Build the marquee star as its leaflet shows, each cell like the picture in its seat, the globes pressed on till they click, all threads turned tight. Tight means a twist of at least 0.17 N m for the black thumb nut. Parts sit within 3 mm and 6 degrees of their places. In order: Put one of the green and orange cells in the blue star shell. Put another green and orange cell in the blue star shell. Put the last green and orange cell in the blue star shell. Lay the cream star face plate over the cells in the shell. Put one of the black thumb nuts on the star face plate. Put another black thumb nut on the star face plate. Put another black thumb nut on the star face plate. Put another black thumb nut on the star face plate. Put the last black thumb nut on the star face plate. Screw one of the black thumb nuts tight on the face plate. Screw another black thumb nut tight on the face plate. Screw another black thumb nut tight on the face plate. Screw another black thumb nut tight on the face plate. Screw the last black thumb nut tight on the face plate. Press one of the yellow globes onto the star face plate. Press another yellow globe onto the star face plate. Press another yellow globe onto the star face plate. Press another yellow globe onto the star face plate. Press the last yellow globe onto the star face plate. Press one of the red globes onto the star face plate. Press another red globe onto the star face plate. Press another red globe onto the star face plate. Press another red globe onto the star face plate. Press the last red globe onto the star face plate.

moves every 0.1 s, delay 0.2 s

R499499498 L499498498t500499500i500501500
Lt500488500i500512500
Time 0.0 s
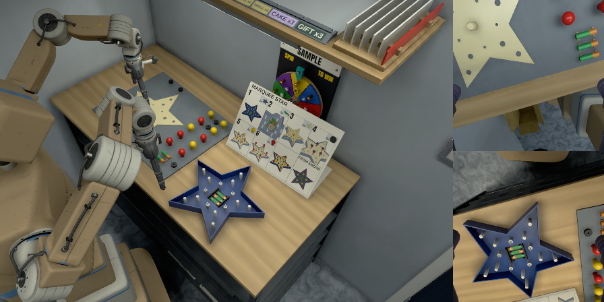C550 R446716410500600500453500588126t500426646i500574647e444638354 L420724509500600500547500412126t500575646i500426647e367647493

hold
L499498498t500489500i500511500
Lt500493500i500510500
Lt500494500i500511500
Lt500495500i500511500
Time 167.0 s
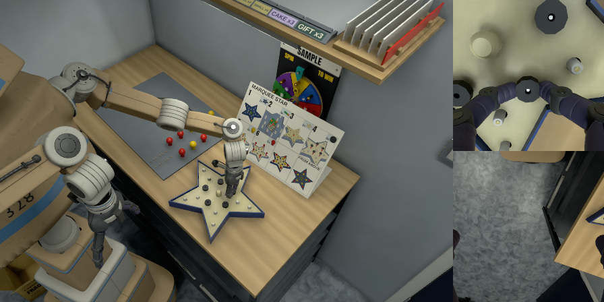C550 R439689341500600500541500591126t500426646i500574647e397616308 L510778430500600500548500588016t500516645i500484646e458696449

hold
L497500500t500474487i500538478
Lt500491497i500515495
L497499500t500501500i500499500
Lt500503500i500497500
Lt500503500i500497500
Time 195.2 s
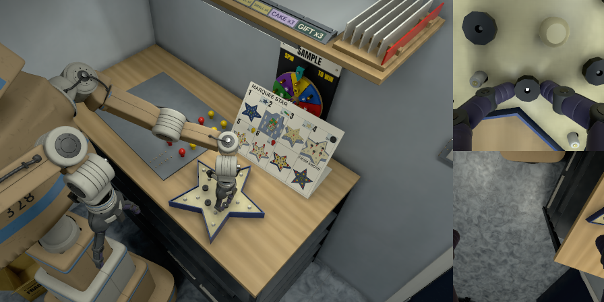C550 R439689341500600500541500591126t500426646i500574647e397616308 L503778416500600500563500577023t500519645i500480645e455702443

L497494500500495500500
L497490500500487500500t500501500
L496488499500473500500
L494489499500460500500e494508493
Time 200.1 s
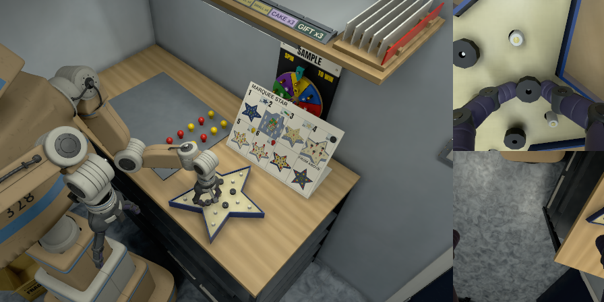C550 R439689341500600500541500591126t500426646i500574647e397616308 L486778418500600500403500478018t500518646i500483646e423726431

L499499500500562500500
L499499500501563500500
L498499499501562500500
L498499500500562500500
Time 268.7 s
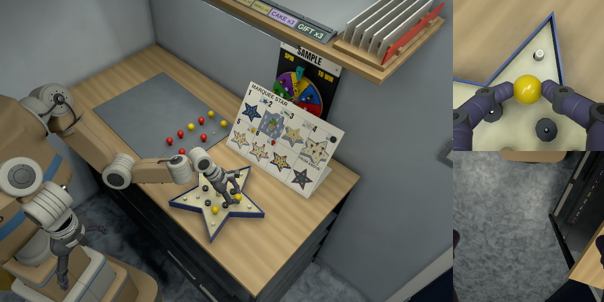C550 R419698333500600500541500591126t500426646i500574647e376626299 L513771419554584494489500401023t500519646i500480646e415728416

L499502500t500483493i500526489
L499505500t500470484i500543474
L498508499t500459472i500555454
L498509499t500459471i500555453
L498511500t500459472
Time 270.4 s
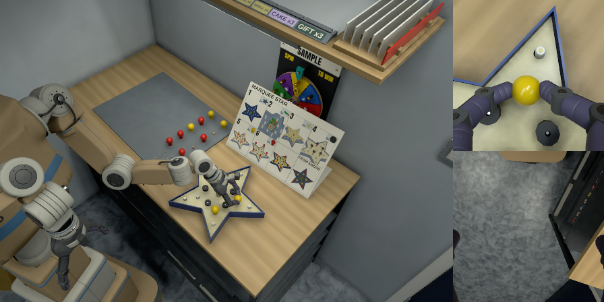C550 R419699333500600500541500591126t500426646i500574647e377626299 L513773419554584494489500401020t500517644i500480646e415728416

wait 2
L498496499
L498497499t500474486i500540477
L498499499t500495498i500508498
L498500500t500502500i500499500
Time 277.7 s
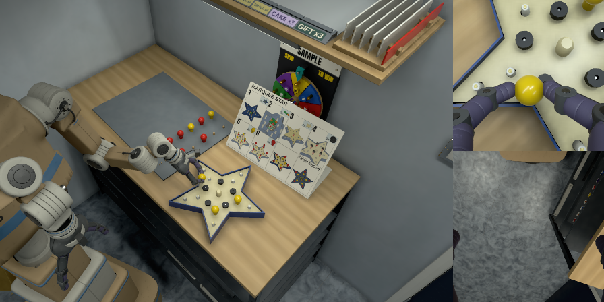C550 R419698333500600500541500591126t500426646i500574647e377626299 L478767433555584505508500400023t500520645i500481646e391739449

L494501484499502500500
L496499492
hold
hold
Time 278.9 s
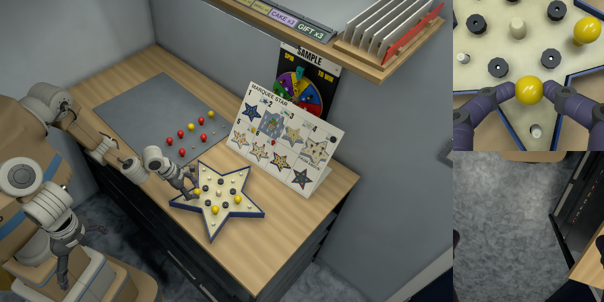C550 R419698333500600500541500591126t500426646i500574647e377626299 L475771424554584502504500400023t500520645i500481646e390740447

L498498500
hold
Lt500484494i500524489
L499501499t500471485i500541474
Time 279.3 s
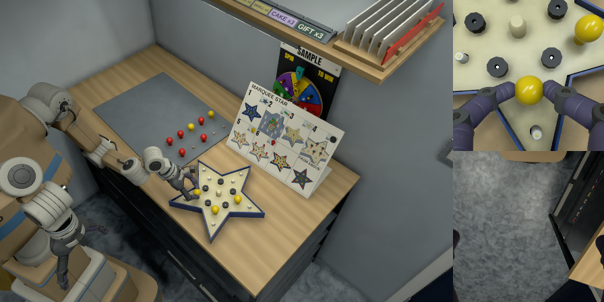C550 R419698333500600500541500591126t500426646i500574647e377626299 L475771425554584502504500400023t500520645i500481646e389740446

L499505499t500460474i500554455
L499508499t500460473
L499509499t500460474i500554455
L498510500e488503480
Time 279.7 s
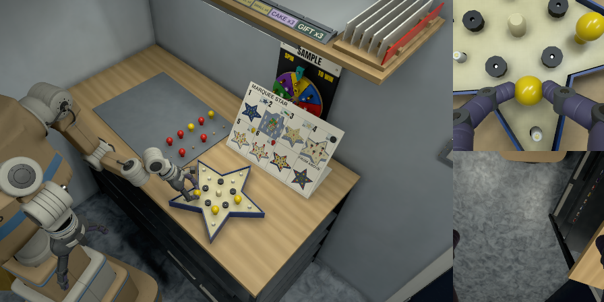C550 R419698332500600500541500591126t500426646i500574647e377626299 L476773424555584502504500400020t500518644i500481645e387741441

L498514500e487502480
L498515500e489502482
L497514500
hold
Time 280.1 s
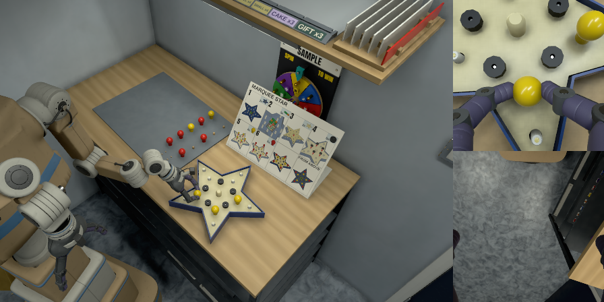C550 R418698332500600500541500591126t500426646i500574647e377626299 L476774424556583502504500400020t500518643i500481645e384742436

hold
L498508500
L498502500
L498497500
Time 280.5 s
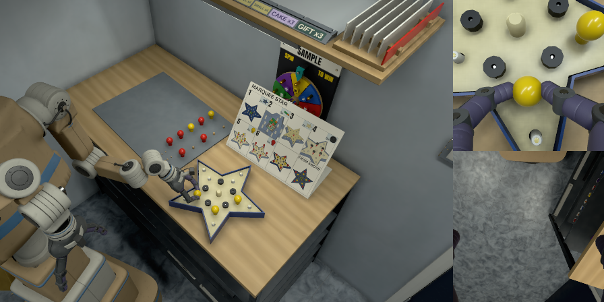C550 R418699332500600500541500591126t500426646i500574647e377626299 L476774424556583502504500400020t500518643i500481645e384742437

L498494500
L497494500
hold
hold
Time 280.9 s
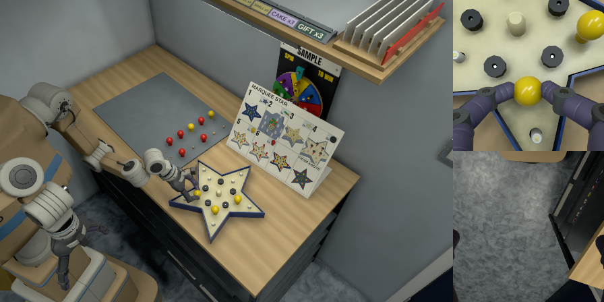C550 R419699333500600500541500591126t500426646i500574647e377626299 L476773425554584502504500400020t500518644i500482645e387741443

hold
L498498499t500469483i500546470
L498500499t500489496i500518493
Lt500501500i500499500
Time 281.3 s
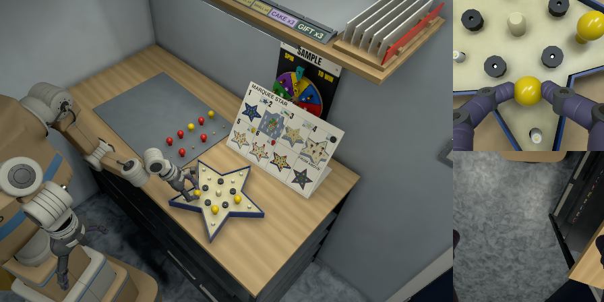C550 R419698333500600500541500591126t500426646i500574647e376626299 L476773425554584502504500400020t500518644i500481646e387741443

Lt500503500i500497500
hold
hold
hold
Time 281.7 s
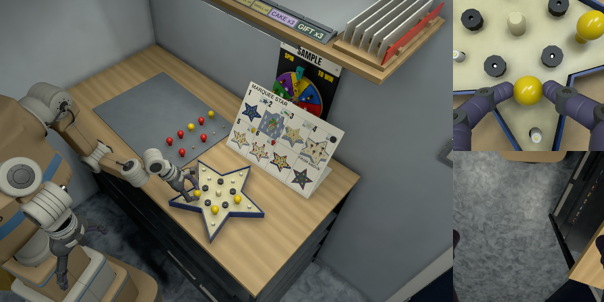C550 R419698333500600500541500591126t500426646i500574647e377626299 L475773425554584502504500400027t500521644i500478646e386741441

L499497500t500502500i500498500
L499489500
L498481504500499500500
L495475520500497500500t500502501i500497500
L493472537500495500500t500503501
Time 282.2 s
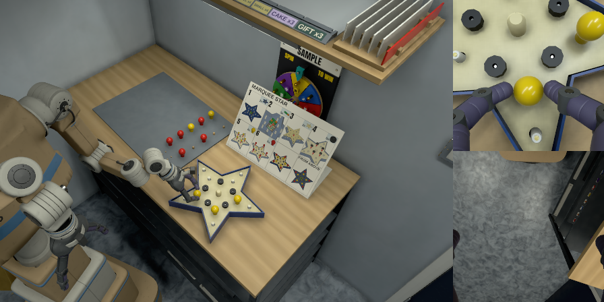C550 R419698332500600500541500591126t500426646i500574647e377626299 L476771425555584502504500400030t500523644i500477646e390740448

L491476551500492500500
L490482560500490500500t500502501i500498501
L489489563500488500500
L490494566500487500500t500501501
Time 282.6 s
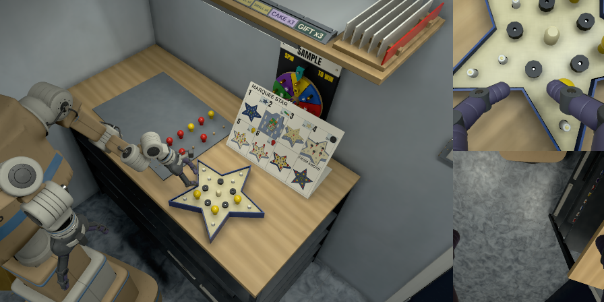C550 R419698333500600500541500591126t500426646i500574647e377626299 L473762441554584507513500401035t500526645i500474646e390736462

L490498566501486501500e493506487
L489500568501485501500e500505485
L489500567501485500500e508503487
L489501567501486500500e517502486
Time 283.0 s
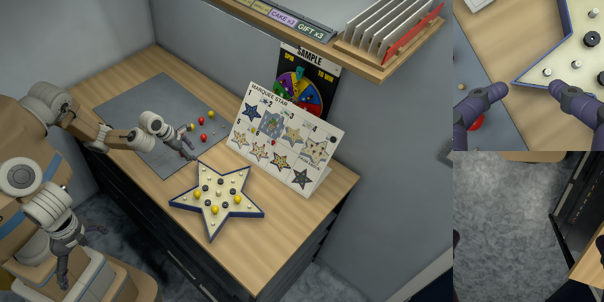C550 R419698332500600500541500591126t500426646i500574647e377626299 L469760472552584517532499405038t500527646i500473647e387738457

L490504567501486500500e528499481
L489508567501487501500e540495475
L489515560502489501500e549489470
L490521550501492501500e550484473
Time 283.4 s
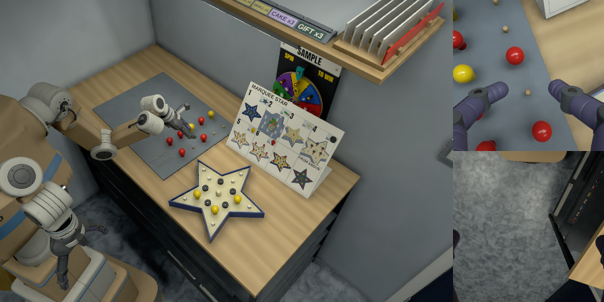C550 R419698333500600500541500591126t500426646i500574647e377626299 L466761496549584525548498412038t500527646i500473647e397738449

L493523532501494501500e540484478
L496520516
L497512505501498501500
hold
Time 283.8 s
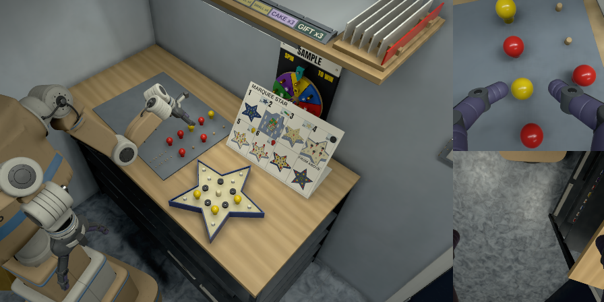C550 R419698333500600500541500591126t500426646i500574647e376626299 L464769515546584530556499417038t500527646i500473647e413732440

hold
hold
hold
hold
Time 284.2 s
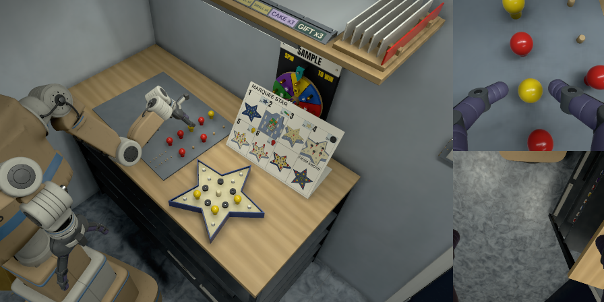C550 R419698333500600500541500591126t500426646i500574647e376626299 L463771516545584531557500418038t500527646i500473647e414731440

L500499499
hold
hold
hold
L499505499500492500500
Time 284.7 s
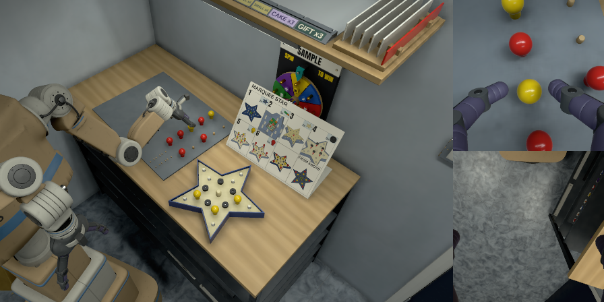C550 R419698333500600500541500591126t500426646i500574647e376626299 L464771515545584531557500418038t500527646i500473647e414731439

L499512499500486500500
L499515498500489500500
L499514498t500495500i500506500
L498509499501499500500
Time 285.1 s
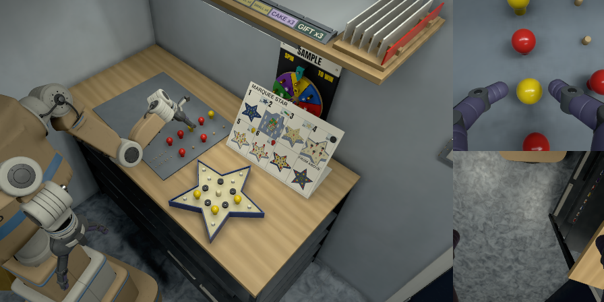C550 R419698332500600500541500591126t500426646i500574647e376626299 L464776515540584536567500426038t500527646i500473647e417730435

L498503500t500495500i500506500
Lt500495500i500506500
Lt500495500i500506500
Lt500499499i500502499
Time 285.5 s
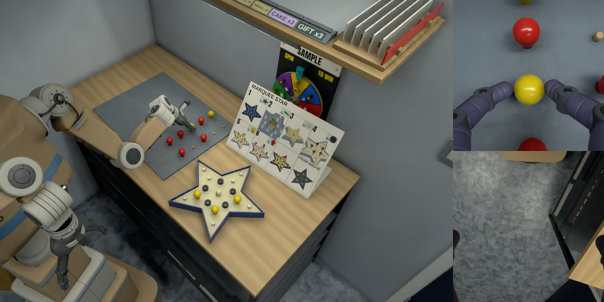C550 R419698333500600500541500591126t500426646i500574647e376626299 L464778515540584537568500426027t500522646i500479647e417729434

Lt500495498i500509497
L499497499t500490496i500516493
L499490499t500486495i500520492
L500482497500501500500
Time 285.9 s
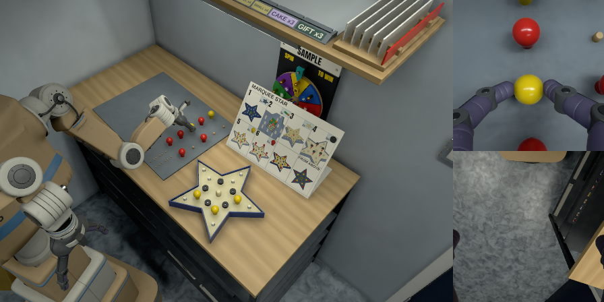C550 R419698333500600500541500591126t500426646i500574647e376626299 L464778515540584537568500426024t500521646i500480647e417729434

L507474487500504500500
L515470474500507500500
L524473460499510499500
L529479451499513500500
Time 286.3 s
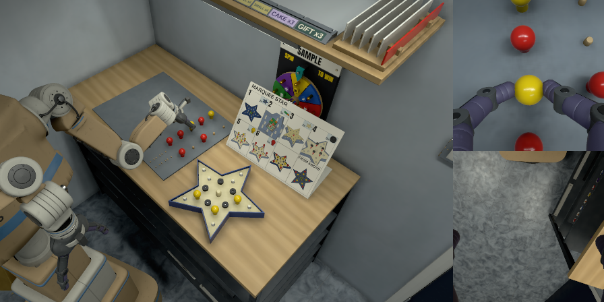C550 R419698333500600500541500591126t500426646i500574647e376626299 L467770510541584535564501423022t500520646i500481646e415731436

L531487448499515500500
L533492446500516500500
L533495446499517500500
L532496446499517500500
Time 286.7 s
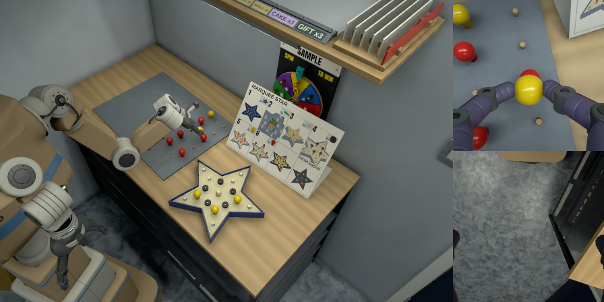C550 R419698333500600500541500591126t500426646i500574647e376626299 L480764489548584527548501412022t500520646i500481646e415731434

L531498447499517500500
L532498447500517499500
L532498447500516499500
L532500446500514499500
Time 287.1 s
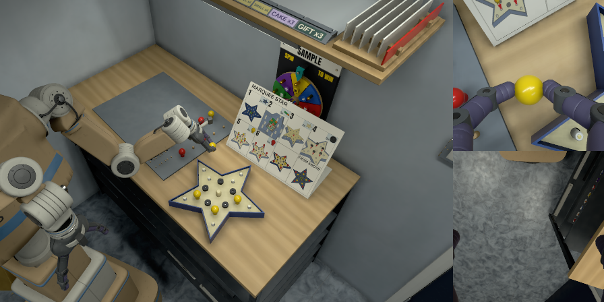C550 R419698332500600500541500591126t500426646i500574647e376626299 L492764470551584516529500404022t500520646i500481646e418728424

L529502451500511499500
L525503458500509499500
L517505470499506499500
L509507482499504499500
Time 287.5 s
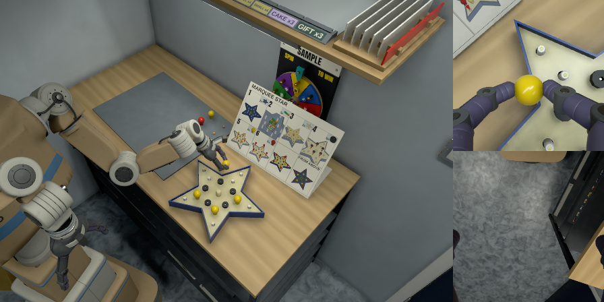C550 R419698332500600500541500591126t500426646i500574647e376626299 L505766449554584506511501401022t500520646i500481646e421723414

L502505493
hold
hold
hold
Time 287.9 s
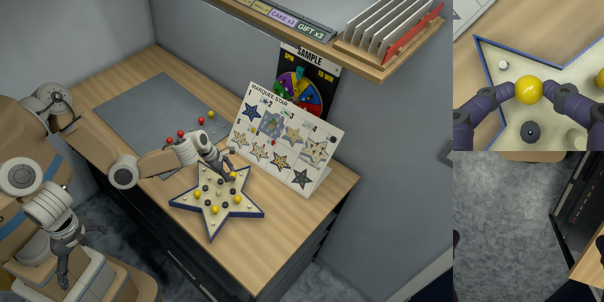C550 R419698333500600500541500591126t500426646i500574647e376626299 L509768442555584503506500400022t500520646i500481646e421721411

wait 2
L498498501
hold
L498498501
hold
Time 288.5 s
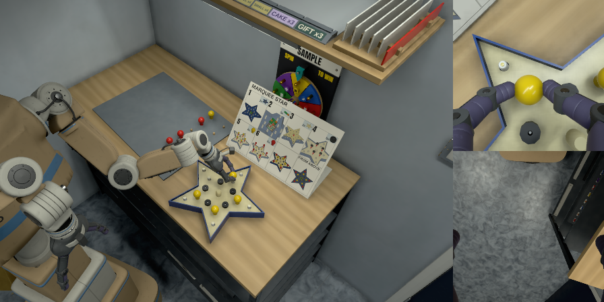C550 R419698333500600500541500591126t500426646i500574647e376626299 L509768443555584503506500400022t500520646i500481646e421722411

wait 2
L498498499
L498499499
L498501499
L498502499
L499503499
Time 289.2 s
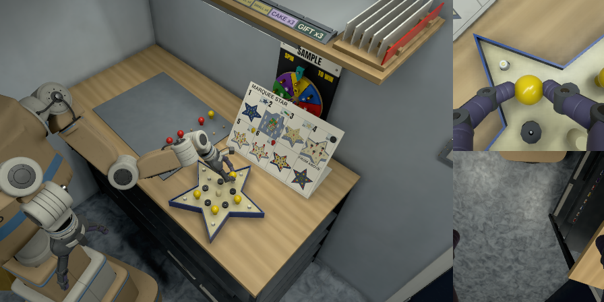C550 R419698333500600500541500591126t500426646i500574647e376626299 L509769443555584503506500400022t500520646i500481646e421722411

L499503499
hold
L498499500
hold
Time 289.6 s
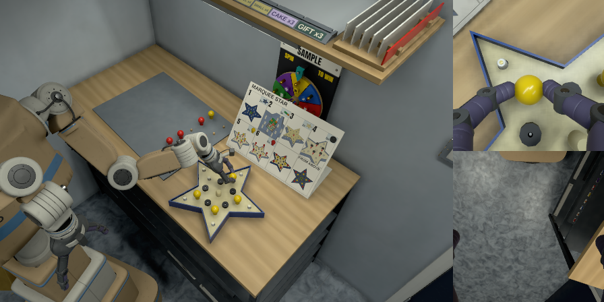C550 R419698333500600500541500591126t500426646i500574647e376626299 L509771443554584503506500400022t500520646i500481646e421722411

hold
L498501499t500482493i500525490
L499505499t500469484i500542475
L499508499t500458471i500554455
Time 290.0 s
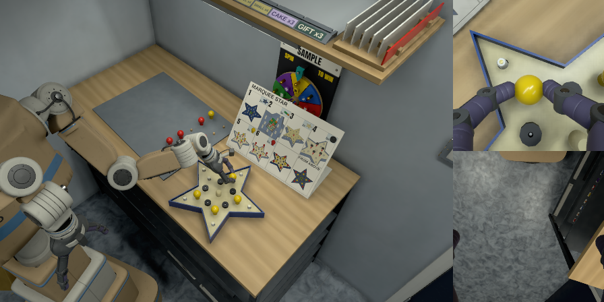C550 R419698333500600500541500591126t500426646i500574647e376626299 L509771443555584503506500400022t500520646i500481646e420722411

L498509499t500458471i500555454
L497510500i500555454
L497513500t500460473
L498513500i500556453
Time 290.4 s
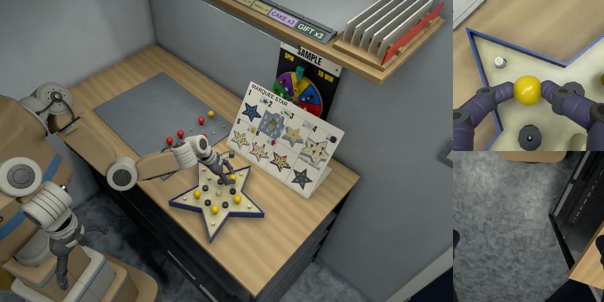C550 R419698332500600500541500591126t500426646i500574647e376626299 L509774442555583503506500400020t500517644i500481646e420722410

L498514501
hold
hold
L497508501
L497502501
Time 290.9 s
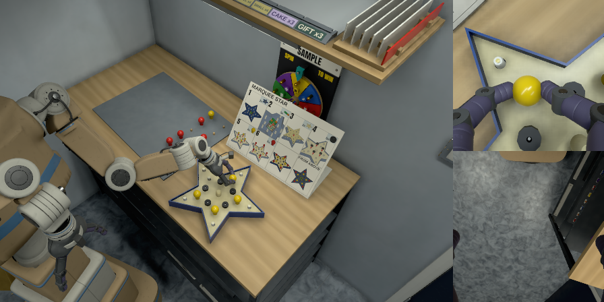C550 R418698332500600500541500591126t500426646i500574647e377626299 L509774442556583504506500400020t500517644i500481646e420722410

L498497501
L498494501
L498493500
hold
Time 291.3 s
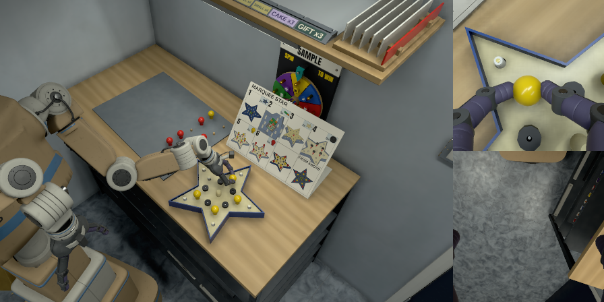C550 R419699332500600500541500591126t500426646i500574647e377626299 L509773442555584503506500400020t500517644i500481646e420722410

hold
L498494500
L498495500
hold
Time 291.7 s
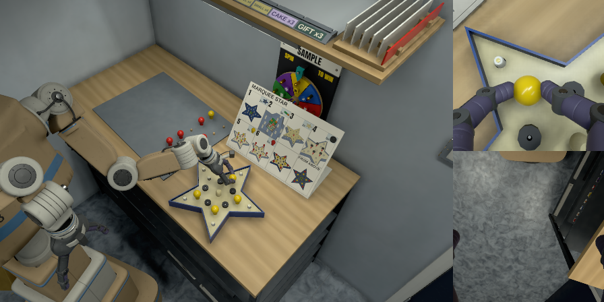C550 R419698333500600500541500591126t500426646i500574647e376626299 L509773442554584503506500400020t500518644i500481646e420722410

hold
L498498500500500500500t500475488i500537480
L498500500t500498499i500504499
Lt500502500i500498500
Lt500503500i500496500
L498499499t500502500
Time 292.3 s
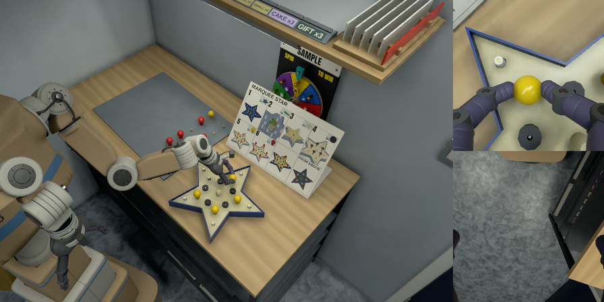C550 R419698333500600500541500591126t500426646i500574647e376626299 L509773443554584503506500400024t500520645i500480647e420722410

hold
hold
L498497500t500503500i500497500
L498489501500499500500t500504500i500496500
L497480505t500504501
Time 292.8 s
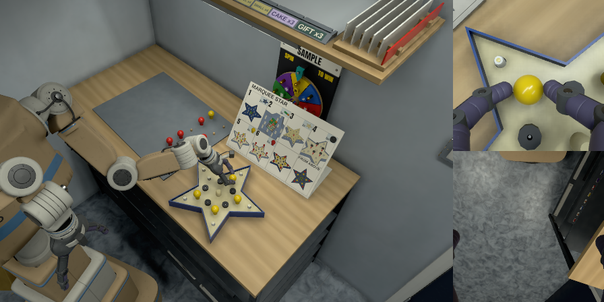C550 R419698333500600500541500591126t500426646i500574647e376626299 L509773443554584503506500400030t500523645i500477646e420722410

L493473520500496500500t500503501
L488472539500493500500
L484476555500490500500
L482483562500488500500
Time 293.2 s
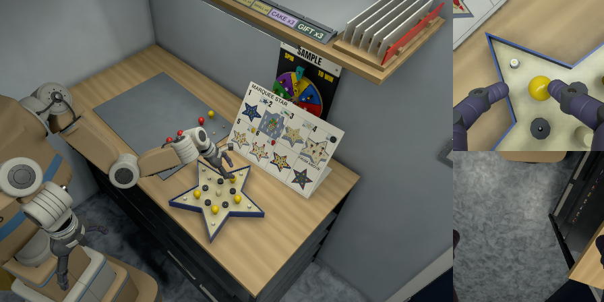C550 R419698332500600500541500591126t500426646i500574647e376626299 L507764451554584506512500401037t500527646i500473646e422722416

L482490565500486500500
L481494567500485500500
L481497566500484501500
L480497567500483501500
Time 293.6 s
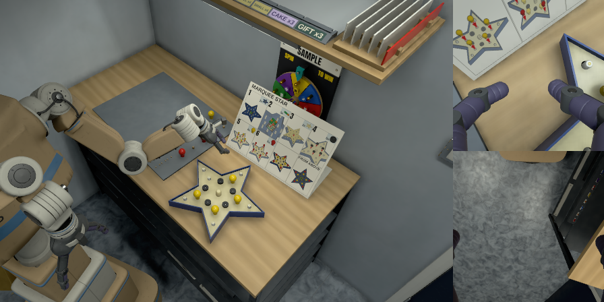C550 R419698333500600500541500591126t500426646i500574647e376626299 L500760478553584516530499404037t500527646i500473646e425723429

L481498566501483500500
L481499566501483500500
L481502567501484500500
L481506566500486500500
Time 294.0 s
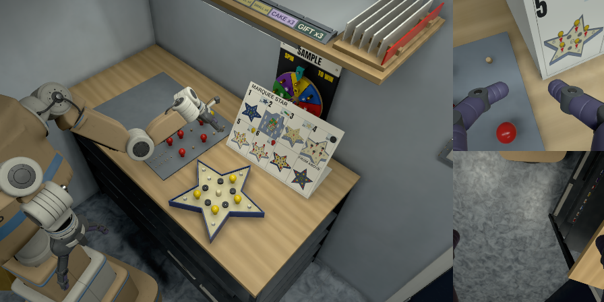C550 R419698333500600500541500591126t500426646i500574647e376626299 L492760509546584529554500416037t500527646i500473646e428719441

L483512559500488500500
L485517552501490500500
L489520535501493500500
L493518519501496499500
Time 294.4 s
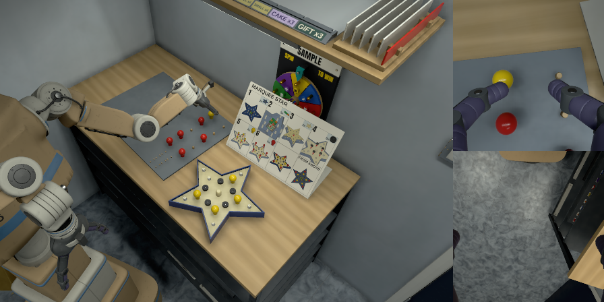C550 R419698333500600500541500591126t500426646i500574647e376626298 L487766531541584535565500424038t500527646i500473646e430713455

L497510506
hold
hold
hold
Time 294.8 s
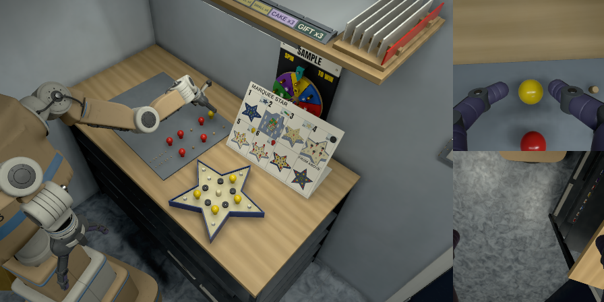C550 R419698332500600500541500591126t500426646i500574647e376626298 L485771536540584537568499427038t500527646i500473646e430712458

hold
hold
L498498498
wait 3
L499505498
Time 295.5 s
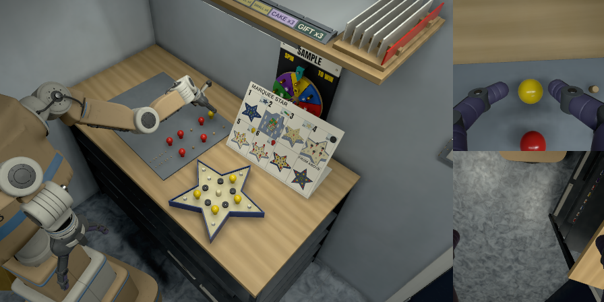C550 R419698333500600500541500591126t500426646i500574647e376626298 L485771536540584537568500427038t500527646i500473646e430713458

L499512498
L499516498
L499514499t500495500i500505500
L499508499
